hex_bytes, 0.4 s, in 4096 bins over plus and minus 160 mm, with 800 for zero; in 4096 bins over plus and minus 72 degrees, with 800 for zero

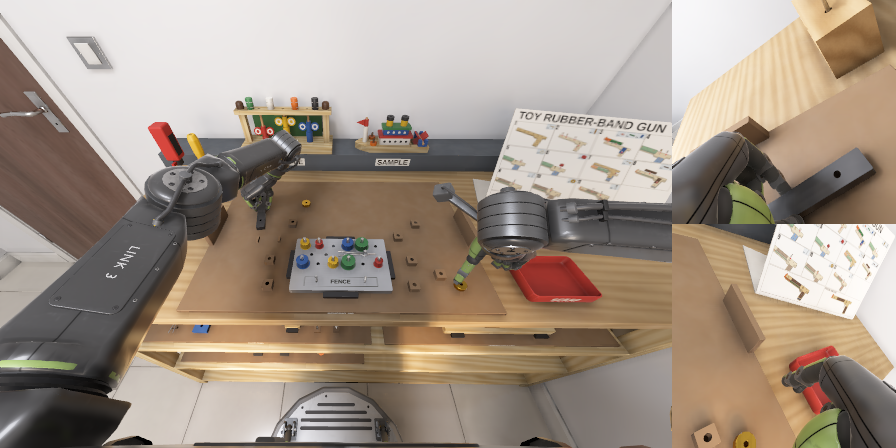R 290 391 260, 0 100 -1, 83 0 55, 96, tips 15 -11 123, 23 103 125, 6 106 126, -10 40 66, -21 40 59. L -233 467 524, 0 100 0, 98 0 20, 8, tips 15 -31 124, 15 -63 125, 7 -45 63, -10 -43 56, -22 -42 51. Base. Head 0 46. Camera 492, 0 72 69, 100 0 0

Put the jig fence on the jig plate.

8048028028008008004227FB8E28147F87488067FE7207FA80080080080080080080D802744800800800FFF800800800800800800800800800800800800800800800800800800800800
